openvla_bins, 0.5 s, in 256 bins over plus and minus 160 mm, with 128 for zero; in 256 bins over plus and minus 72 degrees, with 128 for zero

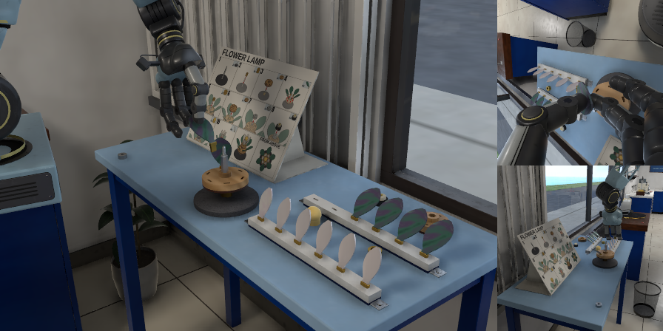R -113 -108 1293, 34 91 -22, -49 38 79, 0, tips 0 -1 170, 30 50 178, 0 20 177, -30 50 178. Base. Camera 640, -3 -92 -40

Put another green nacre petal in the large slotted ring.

108 157 183 127 94 114 0 128 128 128 128 128 128 128 128 128 128 128 128 128 128 128
